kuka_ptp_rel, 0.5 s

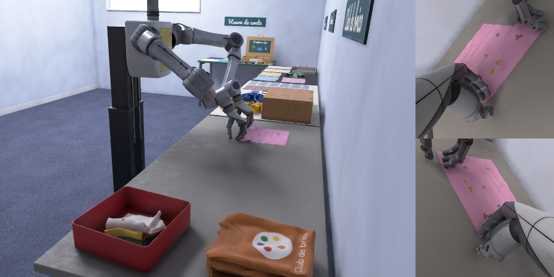R joints 56 43 -97 116 22 -68 83, 517 -92 20, -12 -15 -98, 93 33 -17, 20, tips 16 32 134, 25 68 136, 6 69 135, -12 70 131. L joints 78 44 -126 112 16 -48 106, 543 132 20, -10 15 -98, -92 38 15, 20, tips 16 -32 134, 25 -69 135, 6 -68 135, -12 -70 132. Torso joints 785. Base. Camera 658 -1760 586, -16 93 -33, 98 18 3

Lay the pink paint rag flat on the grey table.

R: PTP_REL {A1 1.17, A2 0.94, A3 0.74, A4 2.38, A5 1.38, A6 -1.51, A7 -0.12}
R: GRIP(22.5)
L: PTP_REL {A1 2.43, A2 0.92, A3 -0.83, A4 2.42, A5 0.83, A6 -0.35, A7 0.49}
L: GRIP(20.6)
L: SET_index({index_x -0.1, index_y 1.1, index_z 0.3})
SET_torso({t1 -1.9})
